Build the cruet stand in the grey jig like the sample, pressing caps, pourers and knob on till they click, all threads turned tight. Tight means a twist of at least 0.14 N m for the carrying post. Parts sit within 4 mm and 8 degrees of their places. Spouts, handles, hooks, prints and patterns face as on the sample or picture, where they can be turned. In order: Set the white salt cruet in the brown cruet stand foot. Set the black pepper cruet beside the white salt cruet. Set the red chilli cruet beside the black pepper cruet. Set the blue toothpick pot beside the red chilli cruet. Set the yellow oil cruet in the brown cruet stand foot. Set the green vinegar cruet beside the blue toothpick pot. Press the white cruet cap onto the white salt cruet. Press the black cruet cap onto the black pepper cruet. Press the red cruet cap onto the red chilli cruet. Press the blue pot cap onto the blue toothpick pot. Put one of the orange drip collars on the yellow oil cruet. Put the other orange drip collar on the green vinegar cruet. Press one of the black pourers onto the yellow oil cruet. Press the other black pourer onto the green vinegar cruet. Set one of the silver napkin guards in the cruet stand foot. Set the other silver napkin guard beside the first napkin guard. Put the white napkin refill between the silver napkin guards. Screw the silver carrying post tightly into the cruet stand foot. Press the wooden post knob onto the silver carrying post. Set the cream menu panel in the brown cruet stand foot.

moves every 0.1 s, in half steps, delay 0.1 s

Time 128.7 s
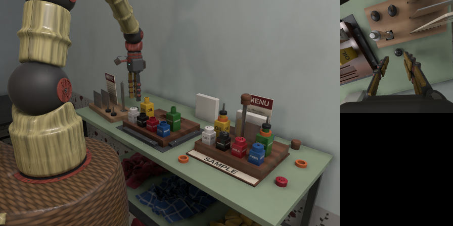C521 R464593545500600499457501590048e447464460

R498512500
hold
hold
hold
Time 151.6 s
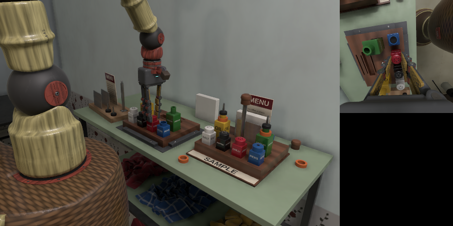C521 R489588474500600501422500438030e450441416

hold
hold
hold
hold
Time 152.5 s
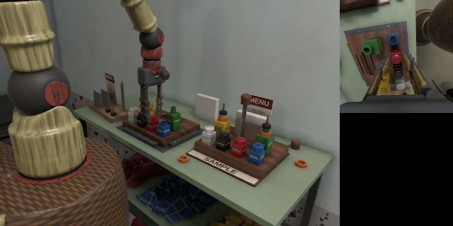C521 R489587474500600500422500438043e449441415

R520422505500504500500
R542416511502510500500
R559418518504514500505
R575424519504518502500
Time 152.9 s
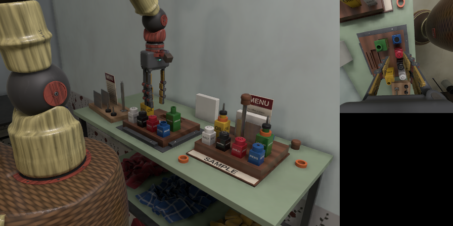C521 R493572476500600501419501441043e446437409

R583432519504520502500
R589440517504520500500
R594446513504522498500
R598452511504524500500
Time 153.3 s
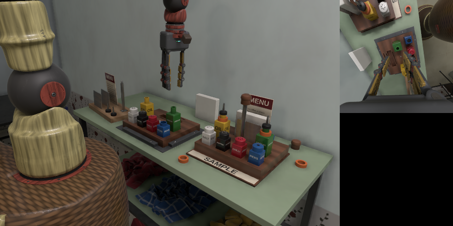C521 R511557480499600504412501453046e450436409

R602458510506524500500
R604468506506524500500
R606474502506526500500
R606482498506526500500
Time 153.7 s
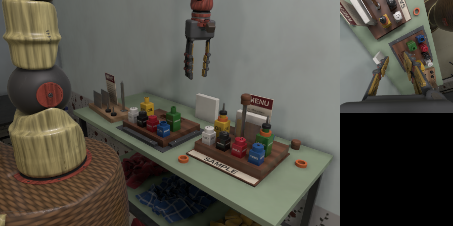C521 R532549483499600508405501469048e460438413

R606488496506526500500
R606496492506526500500
R606504488506526500500
R603514486506526500500
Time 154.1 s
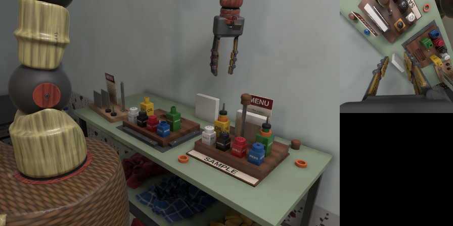C521 R556546482499599512401500488048e474444417

R599524481504524500500
R595536479504522500500
R589548479506522500500
R579562479506520500500
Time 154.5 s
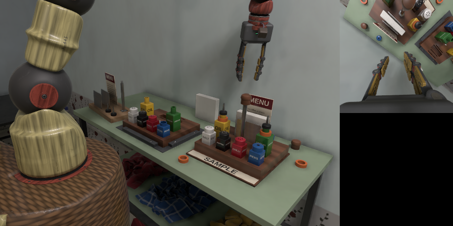C521 R578552478499599516400498506048e490453419

R571572478504518500500
R557582480504516500500
R547592482504514500500
R533598485502510500500
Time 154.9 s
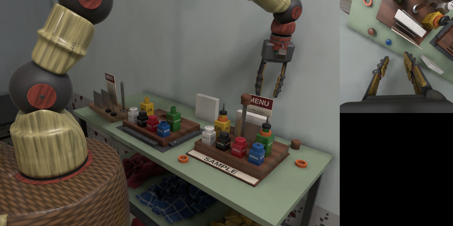C521 R596570473500598520402496521048e507467420

R524598489502506498500
R512590492500504498500
R504576496500502498500
R498552498
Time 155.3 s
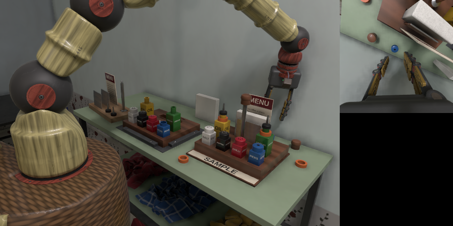C521 R601588471500598520403495525048e513475421

R496530498
R496512500
R496504500
hold
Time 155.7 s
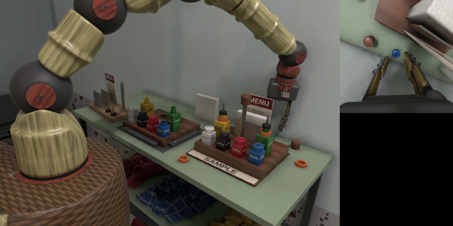C521 R602597471501598521403495525048e515479421

hold
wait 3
R494494500
hold
hold
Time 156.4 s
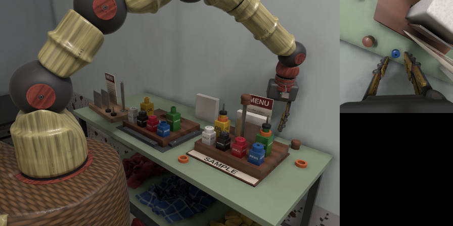C521 R601597471501598520403495525048e515479422

hold
R496508500
R496520500
R496528500
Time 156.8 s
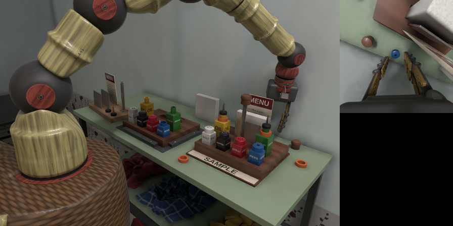C521 R601599471501598520403495525048e515480422

R498528500502500498477
R498522500
R498512498
hold
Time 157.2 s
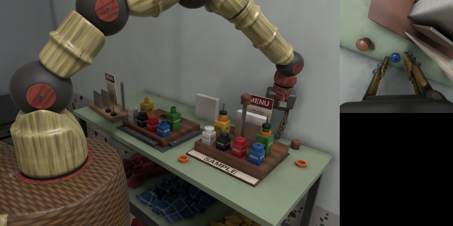C521 R601605471501598521403496525047e516482422

hold
R496496500
hold
hold
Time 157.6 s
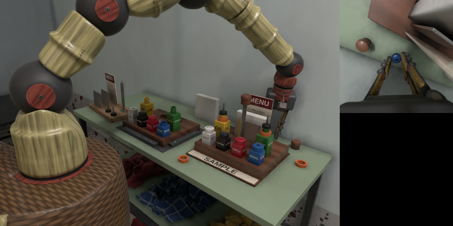C521 R601605471501598521403496525031e517483422

hold
R496476500500498500490
R496452502502496500500
R492424506504494500500
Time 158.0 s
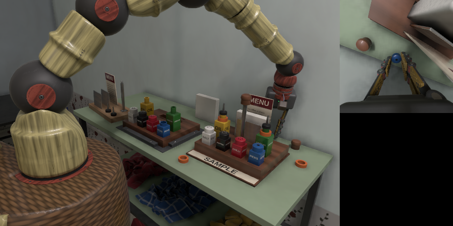C521 R601603471501598521403496524031e516482422

R484410507504492502500
R475398515506490502500
R463398521506488502500
R451404528506488502500
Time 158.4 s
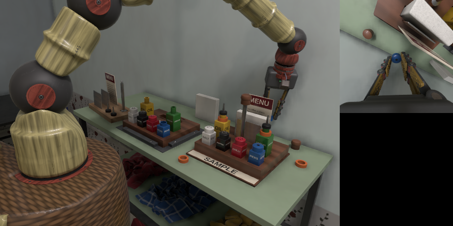C521 R597584474499597525402494518030e511473420

R439410532506488502500
R427420534506488502500
R417430533506488502500
R407444531506488502500
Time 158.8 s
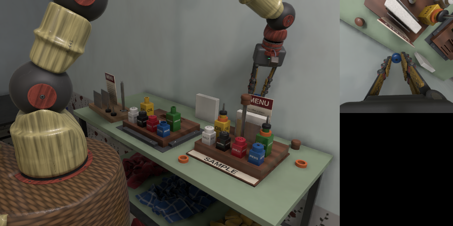C521 R584566480496596529401493509030e500461419

R399456527506488502500
R393468518506488502500
R390478512506488502500
R388490504506488502500
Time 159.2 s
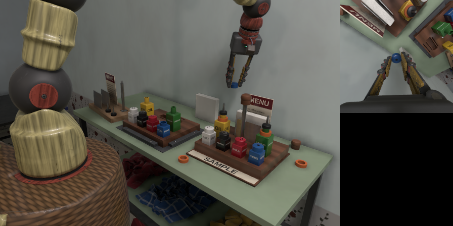C521 R563558486493594533400493501030e485450417

R388498494506490500500
R388508484506490500500
R389514476506488502500
R393520468506488502500
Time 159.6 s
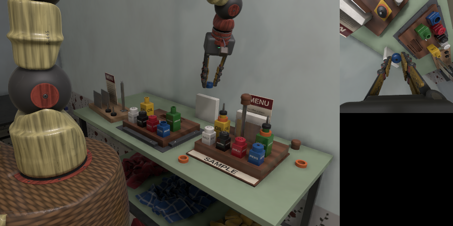C521 R539559484491593536400494493030e470443411

R399524463506488502500
R404530455506488500500
R408534449504488500500
R414538443504488500500
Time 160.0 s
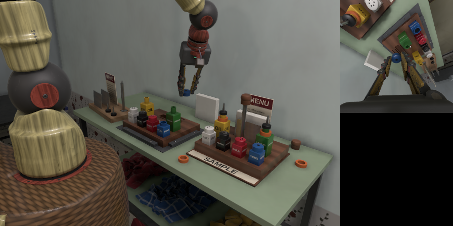C521 R518565476488591540401494484030e457439404

R422542441506488500500
R436542444506490500500
R452540452504492500500
R469532469
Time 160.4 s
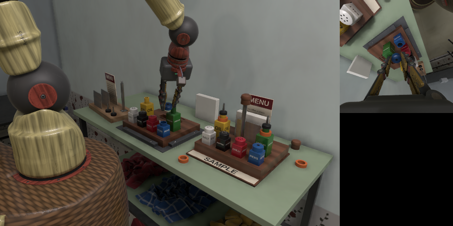C521 R503574464486589543403496476030e448439398

R485522483500496500500
R494510492
hold
hold
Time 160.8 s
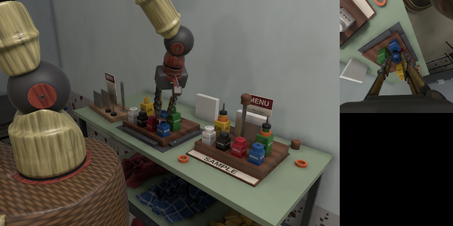C521 R500579461485589543404496474030e448440397

hold
hold
hold
R502498498
hold
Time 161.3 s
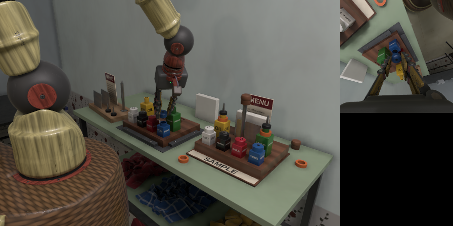C521 R500579461485589543404496474030e448440397

hold
hold
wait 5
R502514496
R502528494500502500500
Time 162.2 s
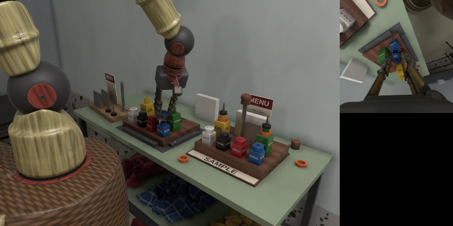C521 R500579461485589543404496474030e449441397

R502528494
R500518496
R498508502
R496502508
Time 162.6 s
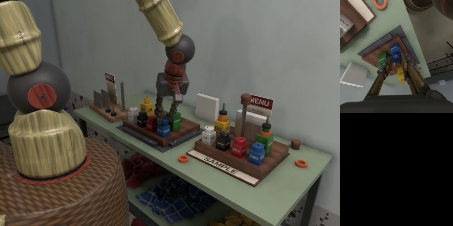C521 R501585460485589543403496474030e452443399

R496502506494500498500
R498504502488500498500
R500502500
hold
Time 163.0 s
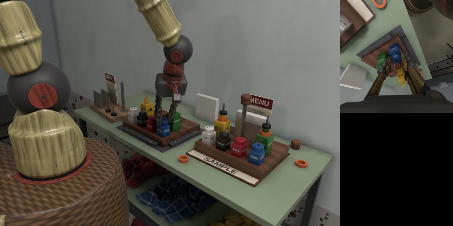C521 R500586461486591539403496475030e453443401

hold
hold
R498498500486498496500
R498500504474498493500
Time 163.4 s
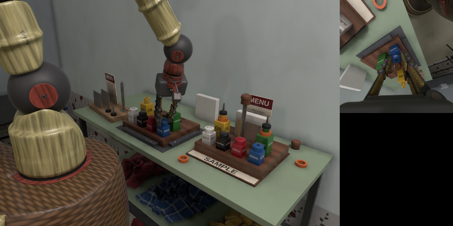C521 R500586461486592537403495475030e453442402

R498500506472498493500
R498502504478498493500
R498506500488500496500
R498512496
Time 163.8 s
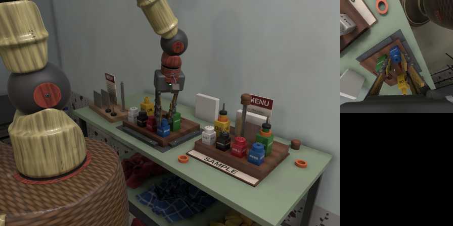C521 R500587463490597521404495474030e454440406

R496518494
R496526494
R496530494
R494534494
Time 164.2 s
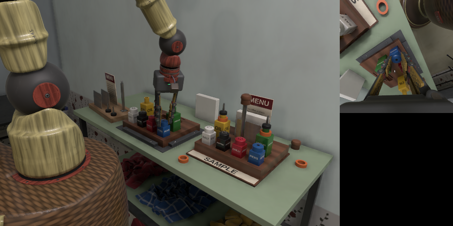C521 R500588463491598520403496475030e454441407

hold
hold
R496518496
R498502498
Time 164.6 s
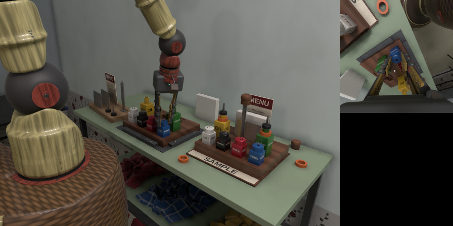C521 R500588463491597521403497475030e454441407

R498494498
R498486496
hold
R496490496
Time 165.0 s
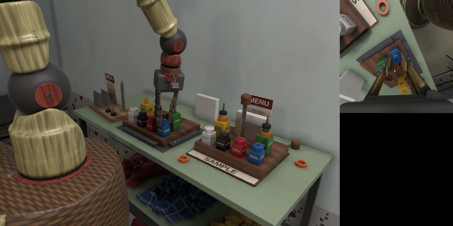C521 R500587463490598519403495475030e454440406

R498494498
hold
hold
hold
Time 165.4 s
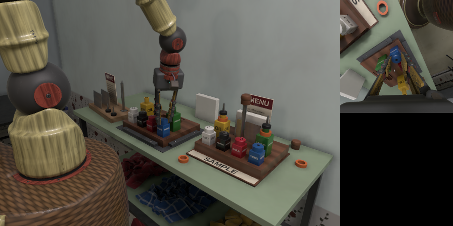C521 R500586463491598519403496475030e453440406

hold
R498502498
R498506498
R500506498
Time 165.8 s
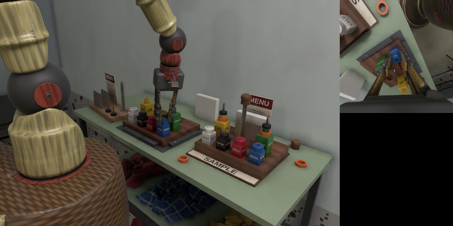C521 R500586463490598519403496475030e453440406

R500504498500500500513
hold
hold
hold
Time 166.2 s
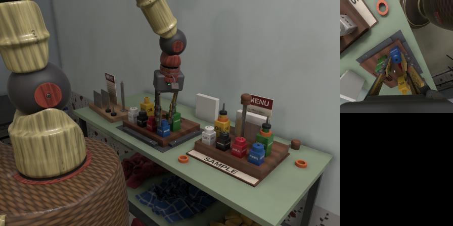C521 R500587463491598519403496475030e454441406

hold
hold
hold
hold
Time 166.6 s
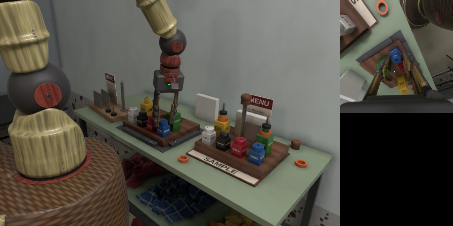C521 R500588463490598519403496475043e454441406

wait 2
R498478498
R500462494500498500500
R511466476498488496500
R522482455496478494500
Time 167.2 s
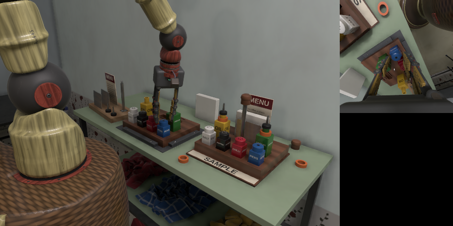C521 R501582461491598518404497471043e451439403

R532500439494470492500
R536512433492466490507
R538520431492464490500
R536524431490464492500
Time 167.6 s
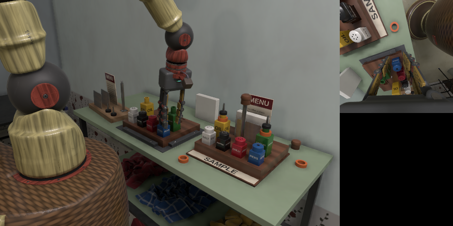C521 R507584449493599513412500452043e452439402

R534532431490464492500
R532538437488464490500
R524542451490468492500
R517540465490474492500
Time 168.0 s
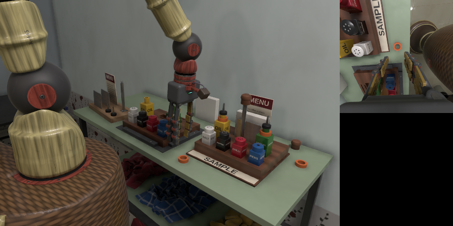C521 R514591436497600505428501431050e457441402

R509532478492482494500
R502520490496488496500
R500510498
R498504498498498498500
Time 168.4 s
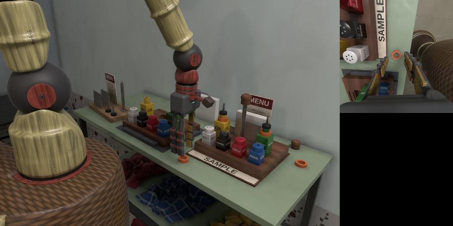C521 R516598432499600501437500422050e462444404

hold
hold
hold
R498510498
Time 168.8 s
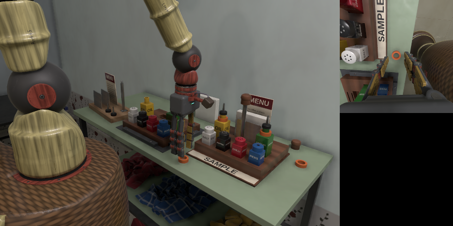C521 R516598432500600500437500422050e462444404

R500524498
R500532498
R500530498502500500479
R498524498
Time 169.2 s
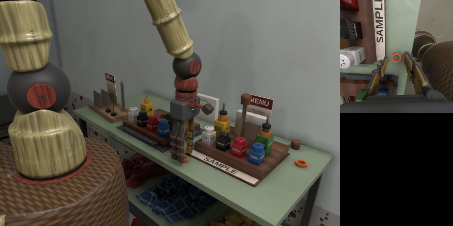C521 R517604432500600500437500422050e466446406

R496514498
R494510496
hold
hold
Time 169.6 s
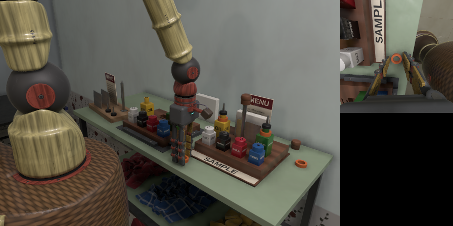C521 R516607432501600501437501422037e468448406

hold
hold
R498498498500500500496
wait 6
R498478502
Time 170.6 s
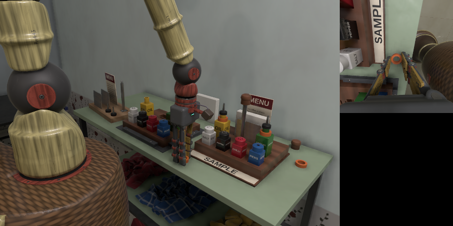C521 R517607432500600501437501422032e469448407

R496456506500496502500
R489430518502494502500
R481418531502494504500
R474414549502492506500
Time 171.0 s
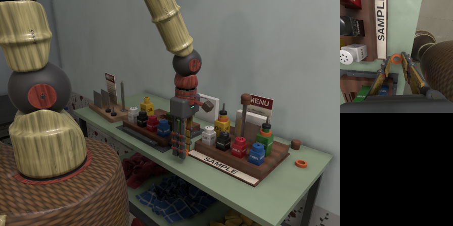C521 R516599434499600501439500421032e463444405

R468418565504492506500
R463426577504492506500
R461434583504490508500
R457444589504490508500
